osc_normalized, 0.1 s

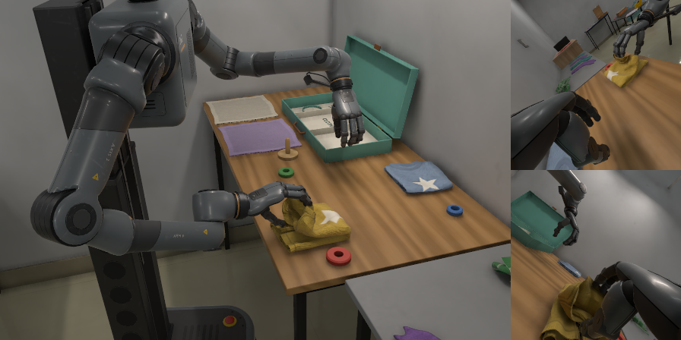R 354 -99 67, 62 21 -76, 71 25 65, 62, tips 17 8 124, 27 86 125, 6 86 125, -16 86 121. L 522 182 126, 0 0 -100, -23 97 0, 44, tips 17 -17 123, 26 -77 125, 6 -77 125, -15 -77 121. Base. Camera 298 -1073 725, -2 88 -48, 100 0 -5

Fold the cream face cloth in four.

[0.000, 0.004, 0.022, -0.027, 0.068, 0.000, -0.44, 0.000, 0.000, 0.000, 0.000, 0.000, 0.000, 0.000, 0.000, 0.000, 0.000, 0.000, 0.000, 0.000, 0.000, 0.000, 0.000, 0.000, 0.000, 0.08, 0.000, 0.000, 0.000, 0.000, 0.000, 0.000, 0.000, 0.000, 0.000, 0.000, 0.000, 0.000, 0.000, 0.000, 0.000]
